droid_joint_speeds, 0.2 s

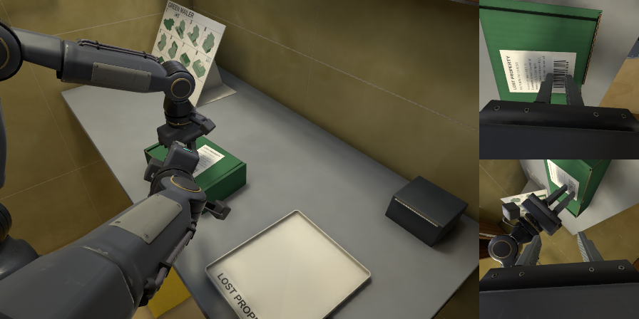R joints -17 4 7 128 89 20 2, 401 27 209, 48 78 -39, -64 0 -77, 60. L joints -27 34 -15 86 -12 67 -72, 502 127 89, 0 0 -100, -100 1 0, 20. Torso joints 413. Base. Camera 155 -412 623, 54 54 -65, 70 -71 -1

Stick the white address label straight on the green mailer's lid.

[0.00, 0.00, 0.00, 0.00, 0.00, 0.00, 0.00, 0.45, -0.03, -0.21, -0.02, -0.21, -0.01, 0.41, 0.04, 0.45, 0.000, 0.000, 0.000, 0.00]
